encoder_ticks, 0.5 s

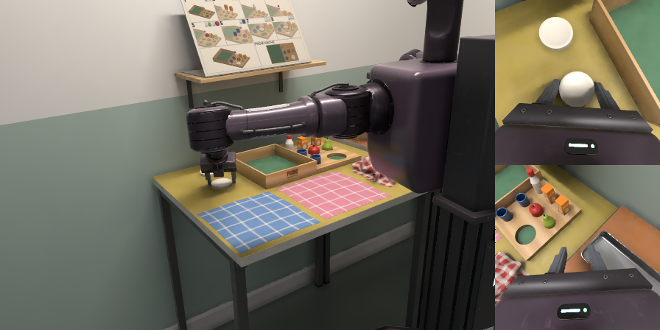R joints 101 49 -104 77 -48 28 68, 657 -201 117, 32 56 -76, 87 -49 1, 41. L joints 89 87 -100 104 -47 -1 86, 523 414 19, 50 -17 -85, -32 -95 0, 70. Torso joints 599. Base. Camera -700 697 539, 89 -28 -35, -31 -95 -6
3198,2607,861,2919,1497,2362,2821,41,3056,3040,914,3228,1511,2035,3031,70,599,0,0,2048

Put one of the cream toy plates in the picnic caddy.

3198,2607,861,2919,1497,2362,2821,41,3066,3045,928,3233,1487,2040,3036,65,599,0,0,2048
